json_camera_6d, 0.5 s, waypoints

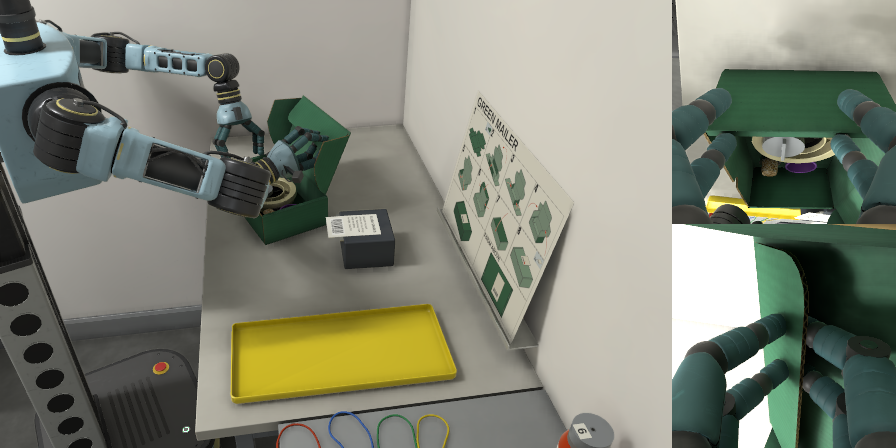R -38 -200 1378, 80 -53 28, 24 71 66, 0, tips 18 -5 130, 19 9 131, -19 9 132, -19 -3 129. L -244 -183 1532, 18 94 30, 87 -29 40, 70, tips 18 43 131, 19 -43 131, -19 -44 132, -19 44 131. Base. Camera 1615, -1 -81 -59
{"right": {"position": [-0.038, -0.200, 1.378], "rotation": [0.550, 0.465, -0.694, 0.241, 0.707, 0.665], "gripper": 0.000, "thumb": [0.018, -0.005, 0.130], "index": [0.019, 0.009, 0.131], "middle": [-0.019, 0.009, 0.132], "ring": [-0.019, -0.003, 0.129]}, "left": {"position": [-0.244, -0.183, 1.532], "rotation": [-0.460, -0.189, 0.868, 0.870, -0.292, 0.397], "gripper": 0.070, "thumb": [0.018, 0.043, 0.131], "index": [0.019, -0.043, 0.131], "middle": [-0.019, -0.044, 0.132], "ring": [-0.019, 0.044, 0.131]}, "base": [0.000, 0.000, 0.000]}

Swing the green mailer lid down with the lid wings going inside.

{"right": {"position": [-0.065, -0.216, 1.346], "rotation": [0.548, 0.488, -0.679, -0.106, 0.846, 0.523], "gripper": 0.000, "thumb": [0.018, 0.016, 0.118], "index": [0.019, -0.022, 0.111], "middle": [-0.019, -0.022, 0.110], "ring": [-0.019, 0.020, 0.113]}, "left": {"position": [-0.244, -0.179, 1.535], "rotation": [-0.458, -0.199, 0.866, 0.870, -0.299, 0.392], "gripper": 0.070, "thumb": [0.018, 0.043, 0.131], "index": [0.019, -0.043, 0.131], "middle": [-0.019, -0.044, 0.131], "ring": [-0.019, 0.043, 0.131]}, "base": [0.000, 0.000, 0.000]}
